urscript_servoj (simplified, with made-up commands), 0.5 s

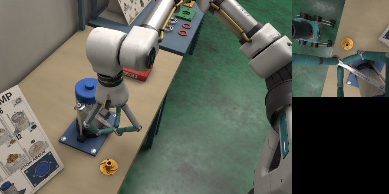R joints 121 28 -102 118 116 -79 103, 470 -3 942, -13 3 -99, 94 -32 -13, 10, tips 0 -10 166, 10 6 166, -11 6 166. Torso joints 264. Base. Camera 328 430 1573, 12 -69 -71, -95 -29 12
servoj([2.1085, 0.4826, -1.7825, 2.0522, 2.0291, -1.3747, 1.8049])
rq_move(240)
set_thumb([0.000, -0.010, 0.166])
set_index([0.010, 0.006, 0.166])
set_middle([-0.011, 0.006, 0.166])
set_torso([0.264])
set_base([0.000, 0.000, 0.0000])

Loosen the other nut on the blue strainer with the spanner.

servoj([2.1262, 0.5044, -1.7669, 2.1197, 2.0368, -1.3687, 1.8358])
rq_move(255)
set_thumb([0.000, -0.007, 0.165])
set_index([-0.002, 0.002, 0.159])
set_middle([0.001, 0.002, 0.159])
